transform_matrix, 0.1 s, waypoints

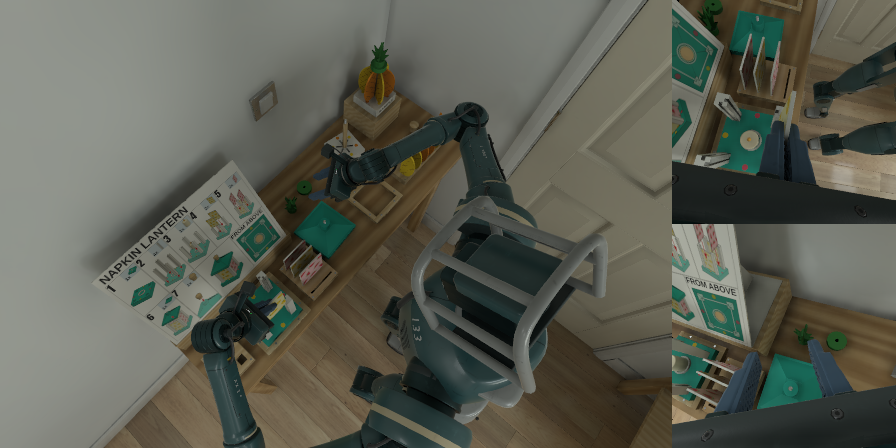R 480 -212 256, 65 18 -74, 27 -96 0, 50. L 434 119 250, -15 -57 -80, -96 27 -1, 3. Base. Camera 205 239 1247, 17 -35 -92, -90 -44 1
right matrix: 0.712 0.273 0.647 0.480 0.202 -0.962 0.183 -0.212 0.673 0.001 -0.740 0.256; gripper: 0.050
left matrix: -0.218 -0.964 -0.154 0.434 -0.774 0.267 -0.573 0.119 0.594 -0.006 -0.805 0.250; gripper: 0.003
base: 0.000 0.000 0.000

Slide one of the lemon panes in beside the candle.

right matrix: 0.712 0.272 0.647 0.480 0.202 -0.962 0.183 -0.212 0.673 0.001 -0.740 0.256
left matrix: -0.218 -0.964 -0.154 0.434 -0.777 0.266 -0.570 0.118 0.591 -0.005 -0.807 0.217; gripper: 0.000
base: 0.000 0.000 0.001
